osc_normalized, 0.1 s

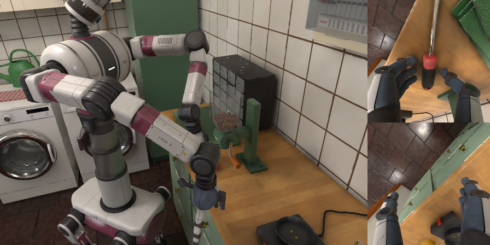R 674 -241 964, 0 0 -100, 0 100 0, 126, tips 0 -75 145, 23 74 147, 0 74 147, -23 74 147. L 515 102 907, 29 3 -96, 18 98 9, 48, tips 0 33 145, 23 -33 146, 0 -32 147, -23 -32 146. Camera 920 -774 1640, -43 76 -49, 88 47 -6

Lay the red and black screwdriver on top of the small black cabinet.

[0.000, 0.000, 0.000, 0.000, 0.000, 0.000, -1.00, 0.000, 0.000, 0.000, 0.000, 0.000, 0.000, 0.000, 0.000, 0.000, 0.000, 0.000, 0.000, 0.000, 0.000, 0.000, 0.000, 0.000, 0.000, 0.74, 0.000, -0.067, -0.032, 0.000, 0.041, -0.013, 0.000, 0.039, -0.012, 0.000, 0.039, -0.012]
